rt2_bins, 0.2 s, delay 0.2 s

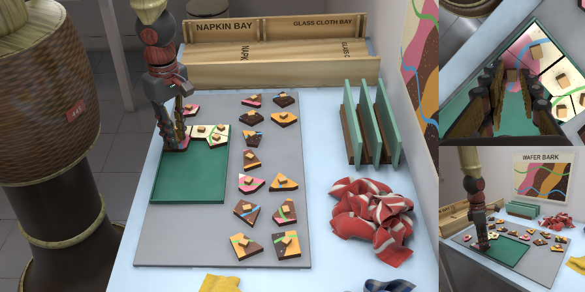R 404 91 48, 0 0 -100, 34 94 0, 21. Camera 970 -654 768, -40 66 -64, 89 45 -9

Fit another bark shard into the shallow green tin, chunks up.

0 128 128 133 128 128 128 213
